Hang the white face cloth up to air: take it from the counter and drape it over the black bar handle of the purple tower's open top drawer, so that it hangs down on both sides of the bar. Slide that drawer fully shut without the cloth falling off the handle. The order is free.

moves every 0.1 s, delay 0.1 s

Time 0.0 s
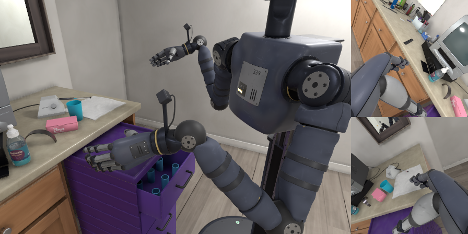C527 R482566540438543434430509571096t515488623i521606624m504606625r487607622l472604602e558615531 L458581380434531568570492571096t515512623i521394624m504394625r487393622l472396602e566619351

hold
L506505502497501501500
L516514505493503503500
L526522508489505504500
L532526510486507505500
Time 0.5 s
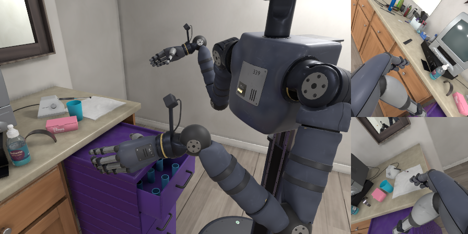C527 R482566541439543434430509571096t515488623i521606624m504606625r487607622l472604602e558615531 L463585382435534568572499569096t515512623i521394624m504394625r487393622l472396602e571620350

L535529511484508506500
L535530512484508506500
L535530512485507506500
L535530512485507505500
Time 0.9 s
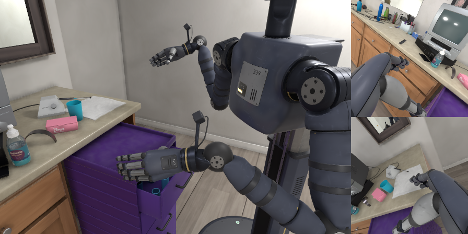C527 R482566540439543434430509571096t515488623i521606624m504606625r487607622l472604602e558615531 L478598387439545565578521559096t515512623i521394624m504394625r487393622l472396602e592621345

L535530512484508505500e543487489
L535530512484508506500e541486490
L535530512485508506500e540486496
L534530512485508506500e538486500
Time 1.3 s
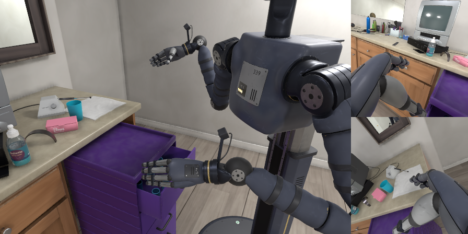C527 R482566540439543434430509571096t515488623i521606624m504606625r487607622l472604602e558615531 L494612392442555560581541542096t515512623i521394624m504394625r487393622l472396602e611616342

L534531512484507506500e535486503
L534531513484507505500e533487506
L531532513485508505500
L526533512485508505500
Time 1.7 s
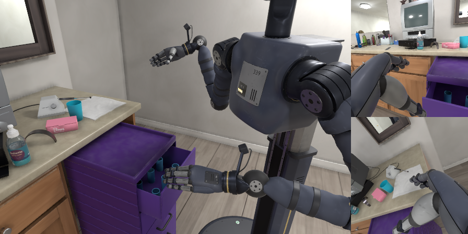C527 R482566540439543434430509571096t515488623i521606624m504606625r487607622l472604602e558615531 L509626397443563552581555521096t515512623i521394624m504394625r487393622l472396602e628610344

L520536513485507506500
L514538514484507506500
L508540514484507505500
L503543514485508505500
